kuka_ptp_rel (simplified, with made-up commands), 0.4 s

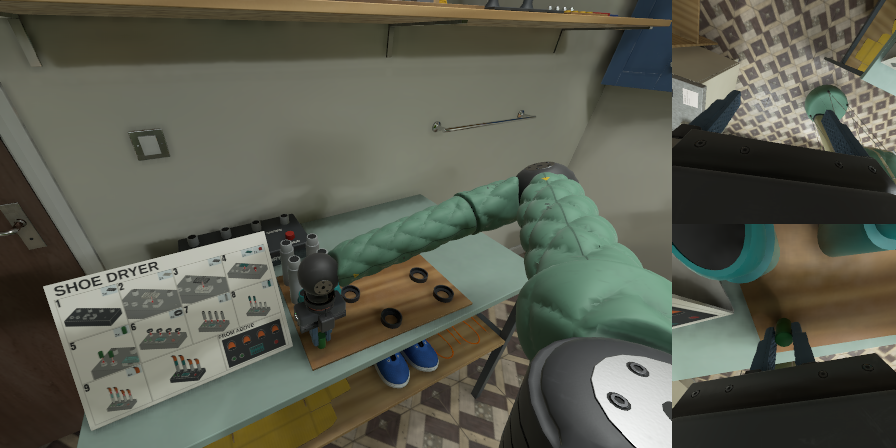R joints 84 66 -109 134 -108 74 -100, 515 -282 39, -1 0 -100, -16 -99 0, 21. L joints 19 116 -7 102 118 -98 8, 527 693 539, 0 0 -100, 0 -100 0, 110. Torso joints 681. Base. Head -35 33. Camera 131 -50 661, 68 -49 -54, -58 -81 0

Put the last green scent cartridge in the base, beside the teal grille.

R: PTP_REL {A1 0.42, A2 0.17, A3 0.38, A4 0.27, A5 0.62, A6 0.47, A7 -0.10}
R: GRIP(9.9)
L: PTP_REL {A1 0.05, A2 -0.01, A3 -0.03, A4 0.01, A5 -0.01, A6 0.00, A7 0.00}
